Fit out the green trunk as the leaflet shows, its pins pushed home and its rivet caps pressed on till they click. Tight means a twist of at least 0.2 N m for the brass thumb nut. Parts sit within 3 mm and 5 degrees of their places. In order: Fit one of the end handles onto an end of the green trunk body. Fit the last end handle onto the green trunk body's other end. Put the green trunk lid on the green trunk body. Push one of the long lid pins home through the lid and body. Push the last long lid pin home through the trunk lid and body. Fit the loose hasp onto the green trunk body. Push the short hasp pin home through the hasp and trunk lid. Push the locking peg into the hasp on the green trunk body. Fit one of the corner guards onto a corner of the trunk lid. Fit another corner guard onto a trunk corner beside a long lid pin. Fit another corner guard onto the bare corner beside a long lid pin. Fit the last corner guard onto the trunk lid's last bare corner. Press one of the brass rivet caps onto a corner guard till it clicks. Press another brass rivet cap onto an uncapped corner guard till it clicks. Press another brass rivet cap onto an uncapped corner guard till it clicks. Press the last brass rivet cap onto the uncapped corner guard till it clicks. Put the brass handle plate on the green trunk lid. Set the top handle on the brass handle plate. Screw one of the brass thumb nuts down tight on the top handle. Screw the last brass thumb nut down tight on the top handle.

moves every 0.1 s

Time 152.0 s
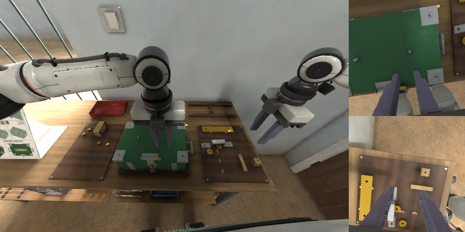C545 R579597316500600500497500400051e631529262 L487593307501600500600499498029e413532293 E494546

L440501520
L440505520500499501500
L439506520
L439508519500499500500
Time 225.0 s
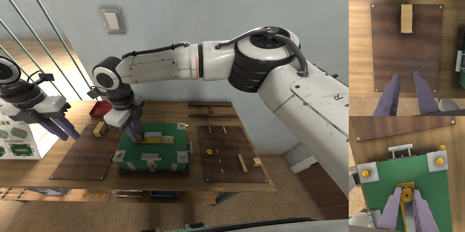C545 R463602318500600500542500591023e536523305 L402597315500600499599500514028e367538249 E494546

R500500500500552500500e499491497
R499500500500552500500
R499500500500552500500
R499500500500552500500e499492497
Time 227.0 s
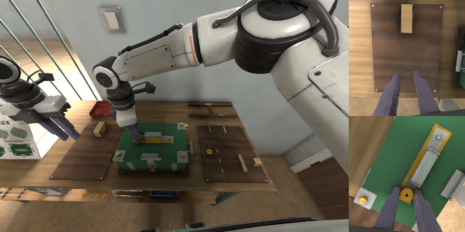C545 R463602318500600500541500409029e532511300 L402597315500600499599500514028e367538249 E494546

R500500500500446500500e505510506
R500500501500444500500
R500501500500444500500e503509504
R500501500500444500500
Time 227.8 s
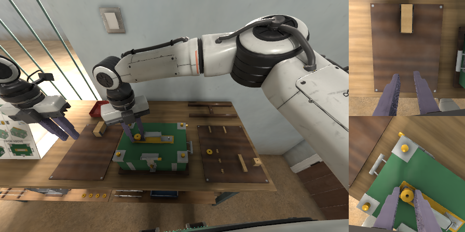C545 R463602318500600500586500551029e535519304 L402597315500600499599500514028e367538249 E494546

R501500500500444500500e501507503
R500500500500444500500
R500500500500444499500
R500500500500444499500e500506501
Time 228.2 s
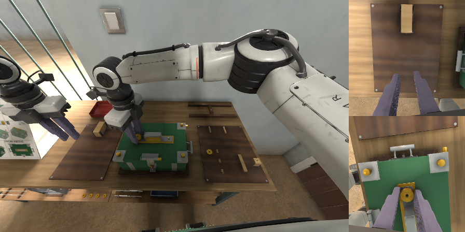C545 R463602318501600500519500598029e536523305 L402597315500600499599500514028e367538249 E494546

R500500500500444500500
R500500500500444500500
R500501501501444500500e501505501
R500500500500444500500
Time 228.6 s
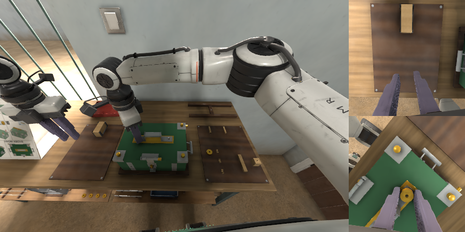C545 R463602318501600500439500579029e536526306 L402597315500600499599500514028e367538249 E494546

R500500500500444500500e502504501
R500500500500444500500
R500500500500444500500e502504501
R500500500500444500500
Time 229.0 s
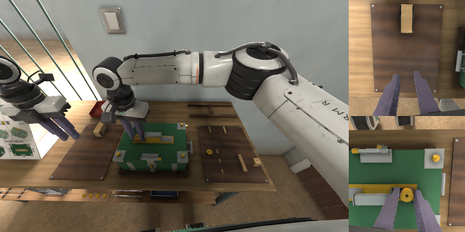C545 R463602318500600500400500507029e537528306 L402597315500600499599500514028e367538249 E494546

R500500500500444500500e502504501
R500500500500444500500
R500500500500444500500e501502500
R500501500500448500471
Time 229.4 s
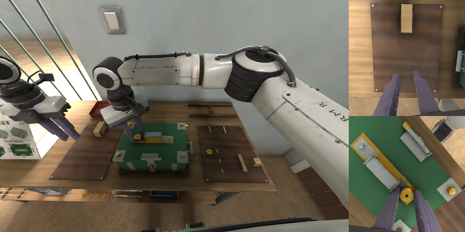C545 R463602318500600500428500430029e537529306 L402597315500600499599500514028e367537249 E494546

R500500500500467500500
R500500500500488500500
hold
hold
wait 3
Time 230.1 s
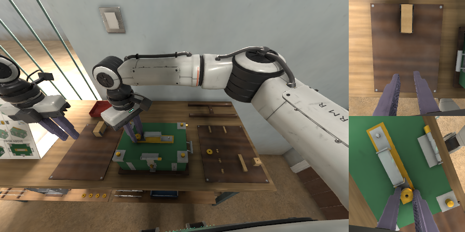C545 R463602318500600500443500418023e537530307 L402596315500600499599500514028e367538249 E494546

R499500500500523501500
R499500500500545501500e500496500
R499500501500553501500
R499500501500554501500e500496500
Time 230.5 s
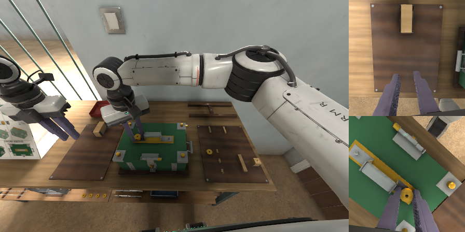C545 R463602318500600500409500458023e537530306 L402597315500600499599500514028e367538249 E494546

R499500501500554501500
R499500501500554501500e500494499
R499500501500554501500
R500500501500554501500
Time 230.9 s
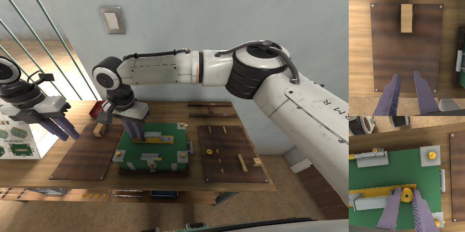C545 R463602318500600500407500537023e537527306 L402597315500600499599500514028e367538249 E494546

R500500501500554501500e500495500
R500500501500554500500
R500500501500554500500e498492498
R500500500500554500500
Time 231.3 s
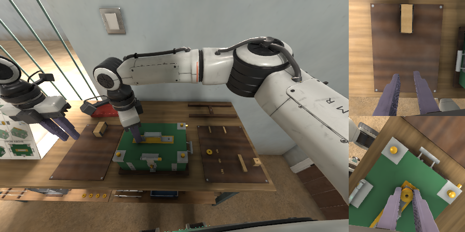C545 R463602318500600500463500593023e536525306 L402597315500600499599500514028e367538249 E494546

R500500500500554500500
R500500500500554500500e498493498
R500500500500554500500
R500500500500554500500
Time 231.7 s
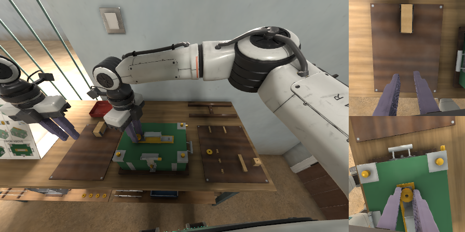C545 R463602318500600500542500591023e536523305 L402597315500600499599500514028e367538249 E494546

R500500500500554500500e498491497
R500500500500554500500
R500500500500554500500
R500500500500552500500e497492497
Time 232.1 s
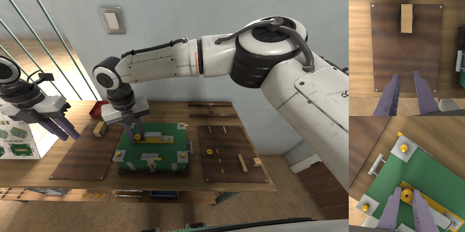C545 R463602318500600500595500532023e535520304 L402597315500600499599500514028e367538249 E494546

R500500500500543500500
R500500500500534500500
R499500500500530500500
R499500500500527500500
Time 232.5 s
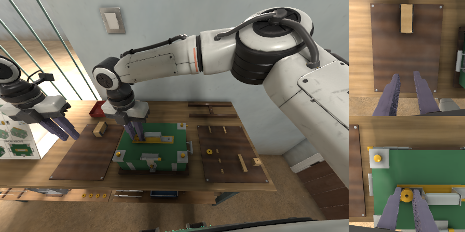C545 R463602318500600500598500478023e534517303 L402597315500600499599500514028e367538249 E494546

R500500500500518500500
hold
hold
R499500500500501500510
R499500500500501500508
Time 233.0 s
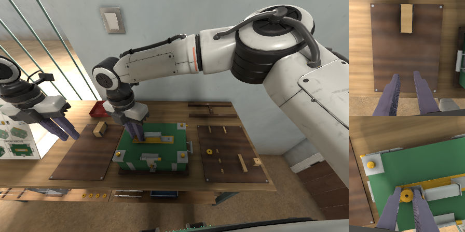C545 R463602318501600500593499464024e534517303 L402597315500600499599500514028e367538249 E494546

hold
hold
R500500500
hold
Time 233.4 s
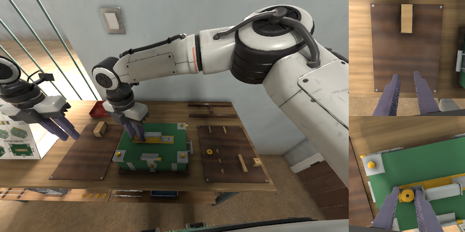C545 R463602318500600500593500463032e534517303 L402597315500600499599500514028e367538249 E494546

R501498500e501496499
R500488500e502491497
R500476500500499500510e503487496
R501462500500495500500e505483495
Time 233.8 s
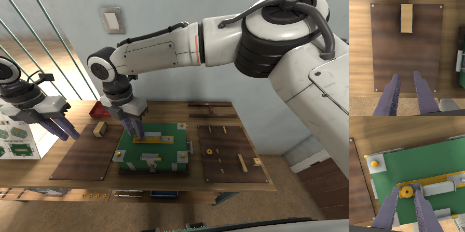C545 R463595318500600500593500464032e535514302 L402597315500600499599500514028e367538249 E494546

R502450500500491500500e506480494
R505441500500486500500e507477492
R509436499499483500500e509476491
R516439499499481500500e513477492
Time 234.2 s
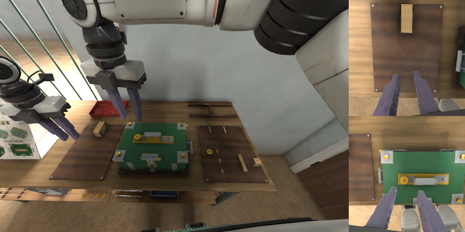C545 R466569318500600500599500486042e538504298 L402597315500600499599500514028e367538249 E494546

R523445500500479500500e518480494
R530458499500479499500e525485497
R536471499500479499500e531489500
R543485499500476499500e540495503
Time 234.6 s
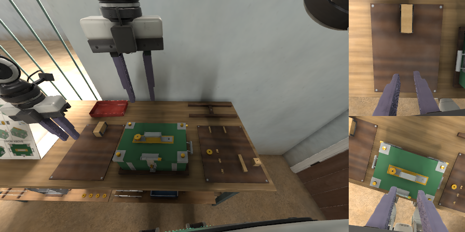C545 R480552317500600500598500518042e549497297 L402597315500600499599500514028e367538249 E494546

R549496499499473499500e548503505
R555508499499469499500e554511506
R558519499499465500500e558518505
R559529499499462499500e558525502
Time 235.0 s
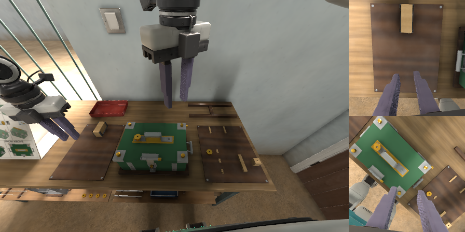C545 R504557317500600500578500563042e573501299 L402597315500600499599500514028e367538249 E494546

R557537498500460499500e555530499
R552543498500461499500e551534496
R548548499500463499500e546535493
R543553499499466499500e539535491
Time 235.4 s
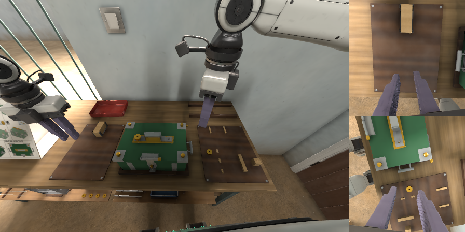C545 R526576316500600500531500595042e596515297 L402597315500600500599500514028e367538249 E494546

R537557499499469499500e534534489
R530561499500474499500e526533490
R523563500500478500500e520530491
R516563500500481500500
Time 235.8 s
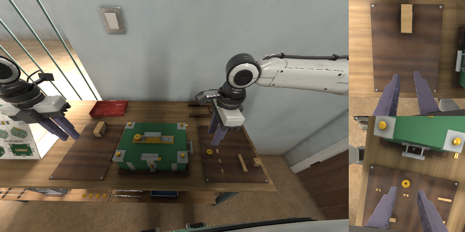C545 R539603316500600499494501600042e609529292 L402597315500600499599500514028e367538249 E494546

R510560500501485500500
R505547499501489500500
R502532500500493500500
R500516500500497500500
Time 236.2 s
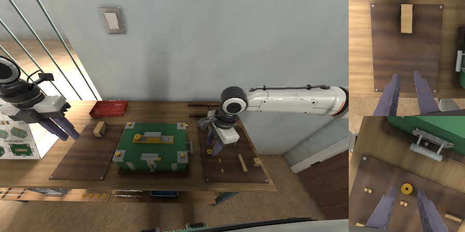C545 R541622315501600499479501598042e610539292 L402597315500600499599500514028e367538249 E494546

hold
R500500500501500500500
hold
hold
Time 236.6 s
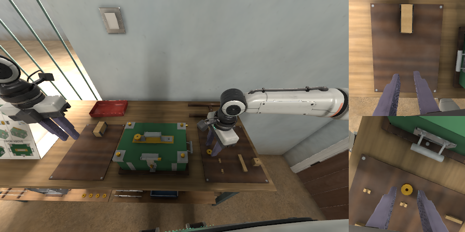C545 R540622315500600500478500598042e610539292 L402597315500600499599500514028e367538249 E494546

R499507500
R498514500
R499517500
R500515500500501501460
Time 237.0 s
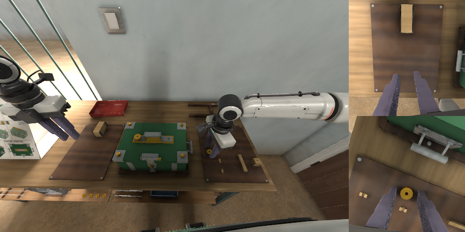C545 R540628315500600500479500598042e609542293 L402597315500600499599500514028e367538249 E494546

R500510500500501501460
R500503499500500500460
R499500500
R500500500500500500460
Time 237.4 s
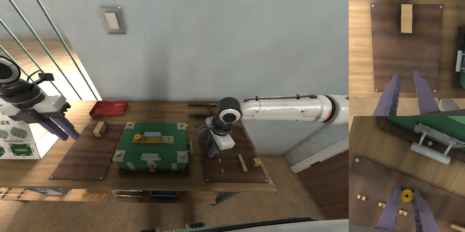C545 R540629315500600500479500598024e609543293 L402597315500600499599500514028e367538249 E494546

R500500500
R500498500500499500500
R499487500500496500500e501491500
R498474500500490500500e501485500
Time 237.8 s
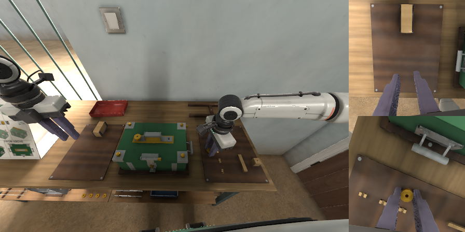C546 R540625315500600500475500597024e609542292 L402597315500600499599500514028e367538249 E494546

R491462500500476500500e496481503
R483456500500463500500
R478461500500455499500
R477470500500452499500
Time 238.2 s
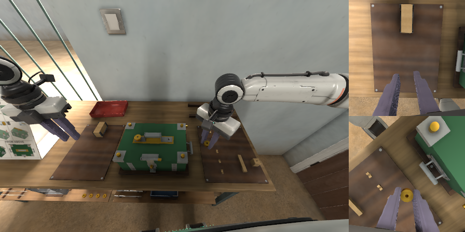C545 R532609315500600500426500567024e606535295 L402598315500600499599500514028e367538249 E494546

R476477501500451500500
R476481501500451500500e480489511
R475483501500451500500
R474484501500451500500
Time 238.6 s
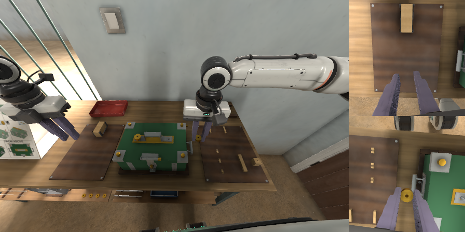C545 R522600316500600500400500500024e596530301 L402597315500600499599500514028e367538249 E494546

R472486501500451501500
R469487500500451500500e472494511
R461488500500452500500e464492512
R456489501500455500500
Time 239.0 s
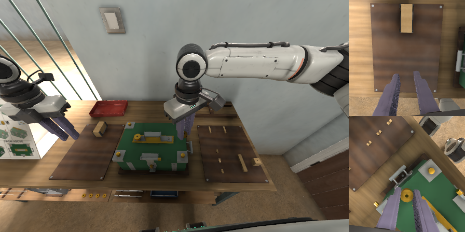C545 R506594316501600500426500433024e583527306 L402597315500600499599500514028e367538249 E494546

R461494501500465501500
R470499500500477501500
R484501500501489501500
R495501500
